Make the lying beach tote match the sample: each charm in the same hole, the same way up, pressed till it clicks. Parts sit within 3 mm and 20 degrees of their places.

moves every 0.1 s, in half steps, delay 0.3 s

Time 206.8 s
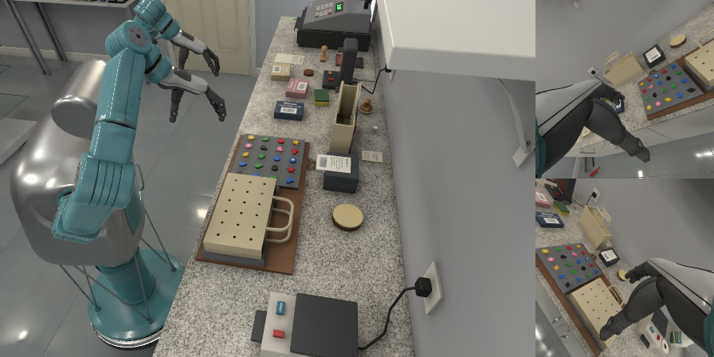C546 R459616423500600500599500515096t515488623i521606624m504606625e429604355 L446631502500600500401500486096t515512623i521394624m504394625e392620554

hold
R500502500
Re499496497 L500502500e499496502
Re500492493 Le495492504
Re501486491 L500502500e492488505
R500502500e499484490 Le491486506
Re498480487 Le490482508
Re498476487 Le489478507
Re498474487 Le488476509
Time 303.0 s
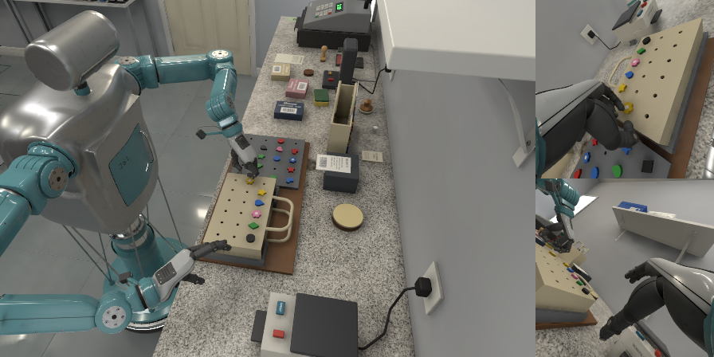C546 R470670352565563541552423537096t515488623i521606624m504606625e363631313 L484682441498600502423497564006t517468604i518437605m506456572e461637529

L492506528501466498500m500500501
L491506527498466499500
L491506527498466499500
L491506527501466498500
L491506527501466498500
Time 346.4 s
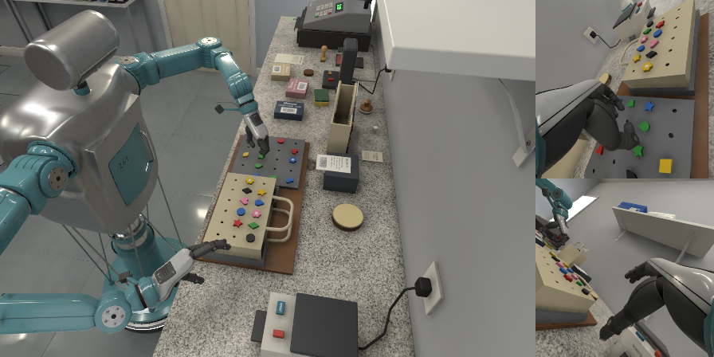C546 R470670352566563541552423537096t515488623i521606624m504606625e363631313 L494684467500600500436500577016t517475606i517431608m506456574e449637552

L500526500e500504500
L500554500e500514500
L500570500
L500574500
L500562500
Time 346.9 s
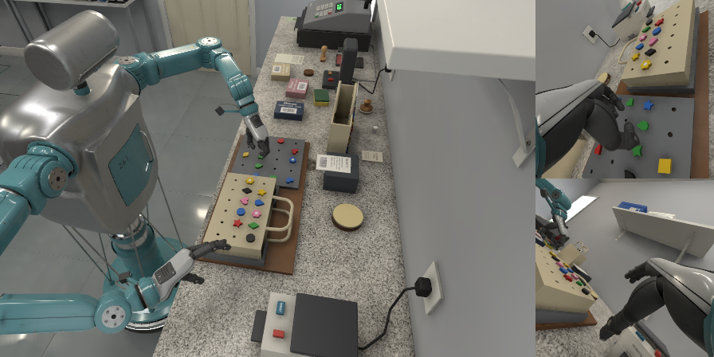C546 R470670352566563541552423537096t515488623i521606624m504606625e363631313 L494690467500600500436500577016t517475606i517431608m506456574e449639552

L498544499
L498524499
hold
hold
hold
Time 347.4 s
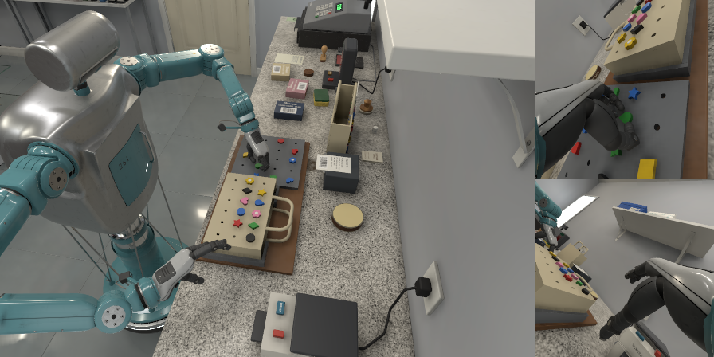C546 R470670352566563541552423537096t515488623i521606624m504606625e363631313 L494704467500600500436499577016t517475606i517431608m506456574e449645551

Lt501495500i501505500
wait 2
Li500505500
Lt500498500i500505500
Lt499500500i500502500
Lt499500499i500501499m500500499
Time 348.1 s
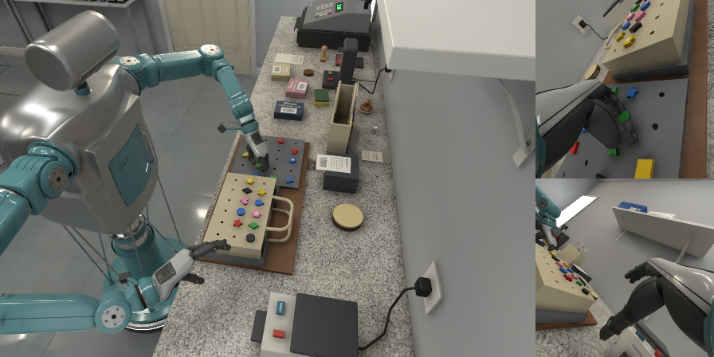C546 R470670352566563541552423537096t515488623i521606624m504606625e363631313 L494704467500600500436500577009t518471606i518436608m506456574e449645551

Lt500499498i501502498m500500497
L500488500
L500464500t501497499i501504499m500500497
L500436496m500500497
L498414485500502500500m500500497
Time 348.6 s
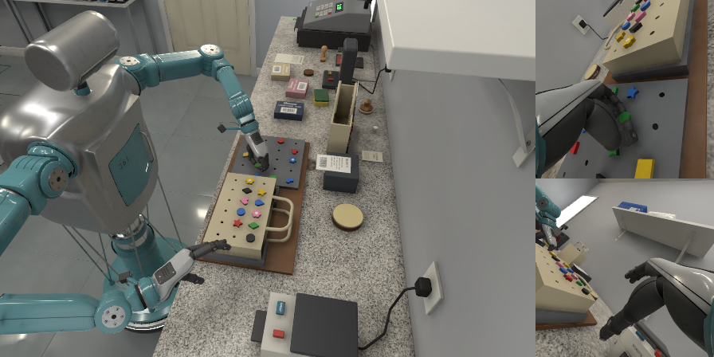C546 R470670352566563541552423537096t515488623i521606624m504606625e363631313 L494703467500600500436500577008t517471606i518438607m506456572e449645551

L493414465500506500500m500500497e517458480
L490430440500510500500t499498499i500504498m500500497
L488458420500510500500
L485484405500508500500
L484496399500508500500
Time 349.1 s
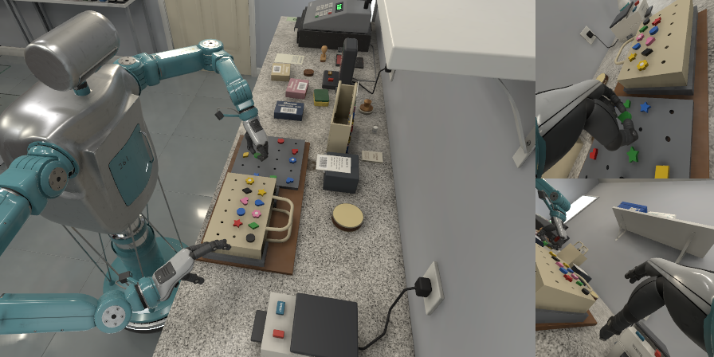C546 R470670352566563541552423537096t515488623i521606624m504606625e363631313 L493685462500600500438500579007t518470606i518438608m506456568e453636547

L482500398500508500500e533496415
L482502398498508499500e527494413
L483502396498508499500e522498410
L482502398498508499500e517500407
L482502398498508499500
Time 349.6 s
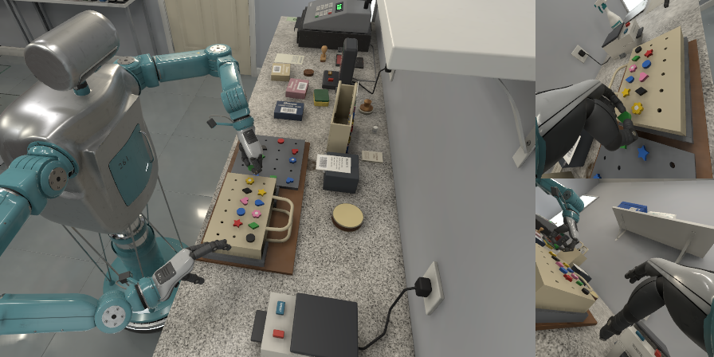C546 R470670352566563541552423537096t515488623i521606624m504606625e363631313 L489681436500600501445499584007t518470606i518438608m506456566e462635525

L482500398498508499500
L482502398500508500500
L482502398500508500500
L482502398498508499500e483498401
L484504406498508499500
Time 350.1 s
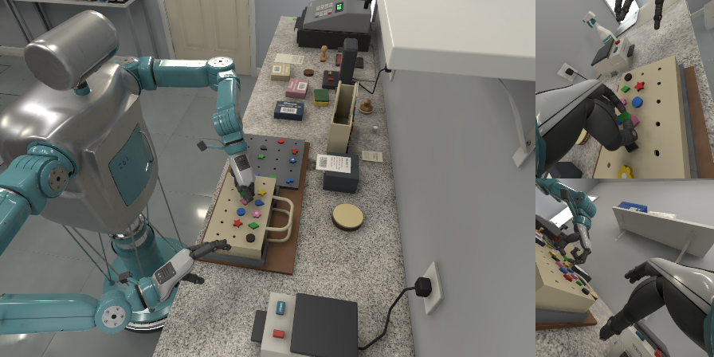C546 R470670352566563541552423537096t515488623i521606624m504606625e363631313 L484682409500600500451500587007t518469606i518438608m506456566e464635500

L488512423498506499500
L492514448498504499500
L497506477
hold
hold
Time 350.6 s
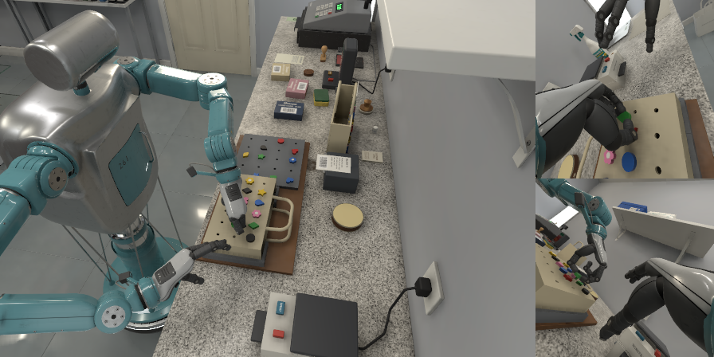C546 R470670352566563541552423537096t515488623i521606624m504606625e363631313 L480684385499600500457500590007t518469606i518438608m506456566e459637478

hold
hold
L500502500
L497506501500502500500
L496510500500504500500
L498510499500506500500
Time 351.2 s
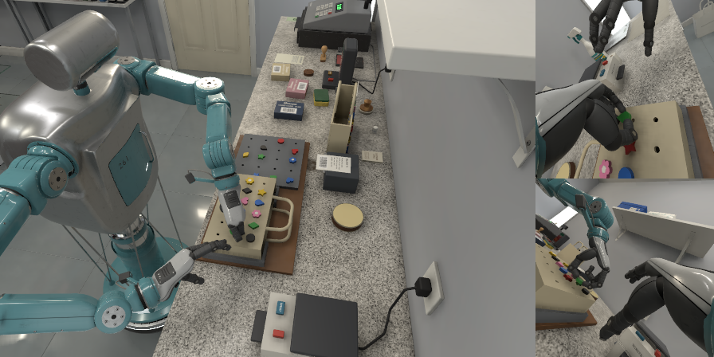C546 R470670352566563541552423537096t515488623i521606624m504606625e363631313 L480684383500600500458500591007t518469606i518438608m506456566e458637477

L500510500
L500510500
L500510500
L500510500
L500510500
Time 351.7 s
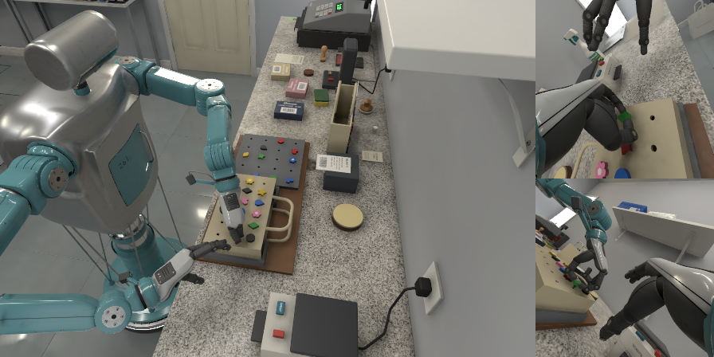C546 R470670352566563541552423537096t515488623i521606624m504606625e363631313 L479687383500600500461500592007t518469606i518438608m506456566e458639477

L500508500
L500506500
hold
hold
Lt500499499i501503498
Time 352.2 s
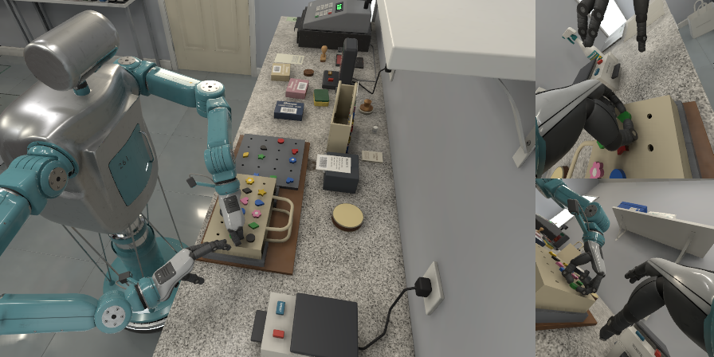C546 R470670352566563541552423537096t515488623i521606624m504606625e363631313 L479689383500600499461501592007t518469606i518438608m506456566e458640477

Lt500499500i500501500
Lt500501500i500499500
Lt500502500i500499500
Lt500503500i500498500
Lt500503500i500497500
Lt499503500i499497500
L500498500t499501500i499497500m500500503
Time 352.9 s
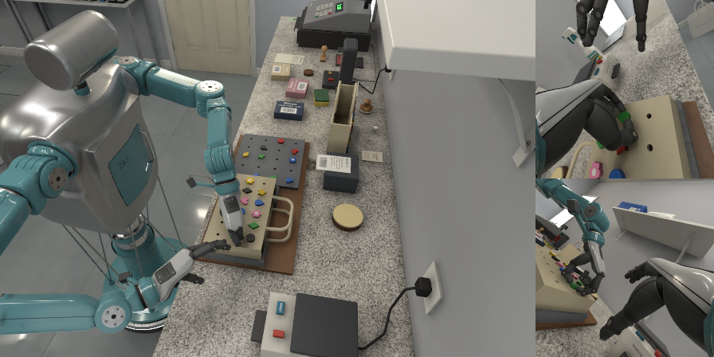C546 R470670352566563541552423537096t515488623i521606624m504606625e363631313 L479689383500600500461500592009t518471606i518436608m506456566e458640477

L500496500m500500505
L500484500m500500506
L501474503m500500505
L499476513506500501500
L495488523510500503500
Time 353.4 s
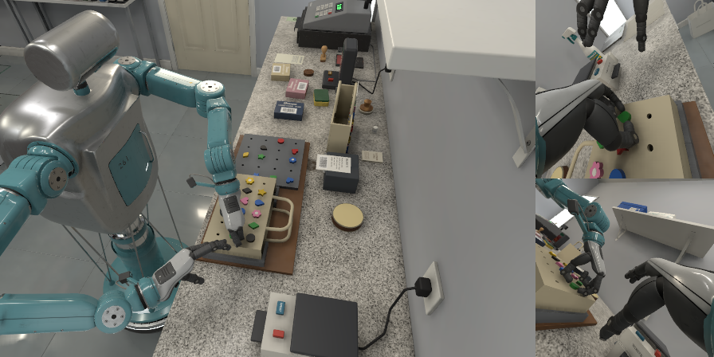C546 R470670352566563541552423537096t515488623i521606624m504606625e363631313 L479688383500600500461500592013t517473606i517432608m506457571e458639477

L495498527m500500501
L496504526i500501499
L498512515e506500518
L498520503
L500526500
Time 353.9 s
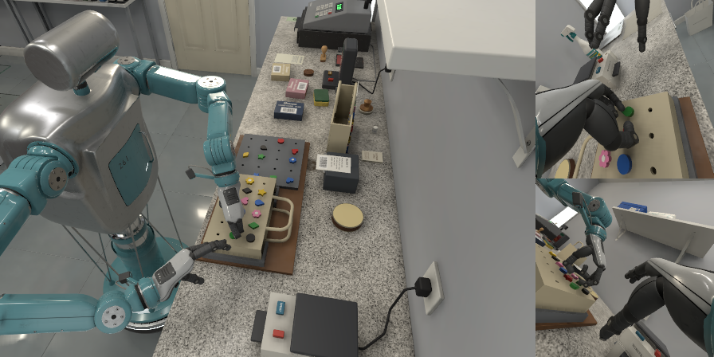C546 R470670352566563541552423537096t515488623i521606624m504606625e363631313 L479685389499600504461496592013t517473606i517432608m506457574e460637481

L500528500
L499534502i499499502
L498540503i499498504
L497538505
Li498495507
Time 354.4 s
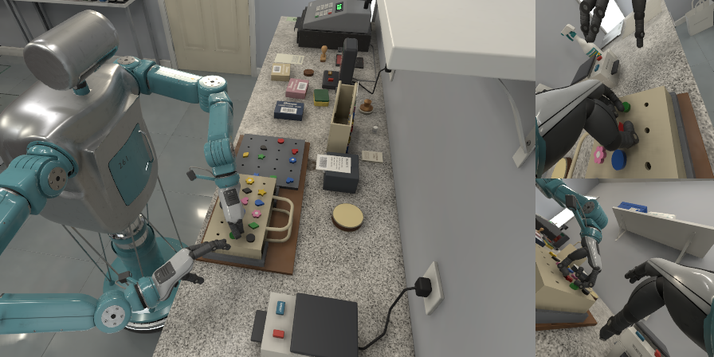C546 R470670353566563541551423537096t515488623i521606624m504606625e363631313 L479688389499600502461498592012t517473606i518435604m506457574e460639482

Li498495508
Li498494509
L497526505t499504500i497488509
L497486505t500505500i497486509
L499452509508498502500i497485508
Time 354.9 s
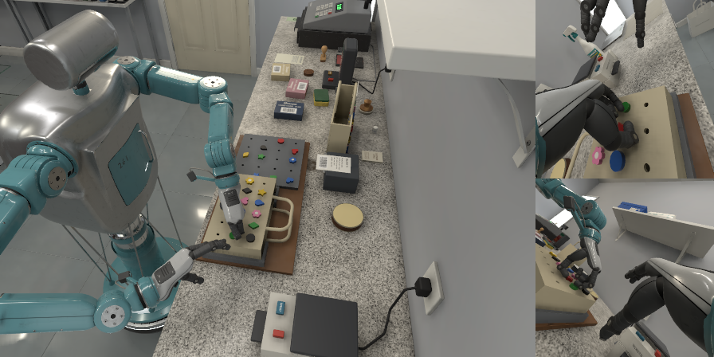C546 R470670353566563541552423537096t515488623i521606624m504606625e363631313 L479688389500600500460500592012t517473606i518436604m506457574e460639483

L508454526504486500500t500502500i498488504e506462520
L509480550502472501500i501502497
L512498561502466501500i502506495
L514502562500464500500i501507496
L515504560500464500500
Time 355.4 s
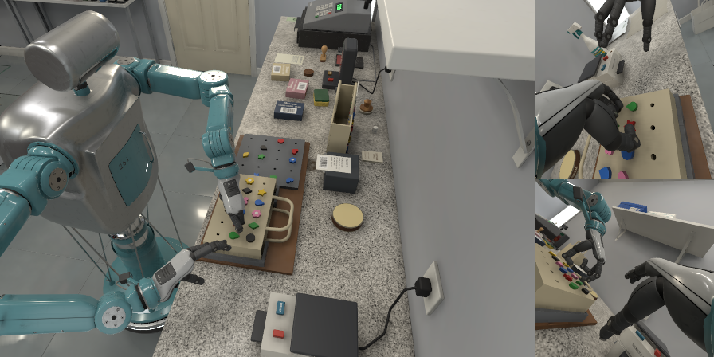C546 R470670352566563541552423537096t515488623i521606624m504606625e363631313 L479681395498600503451496587024t517478606i515421612m506457574e462634487

L514504562502464501500
L514504562502464501500
L514504562500466500500e503488542
L512504561500466500500
L512502561500464500500
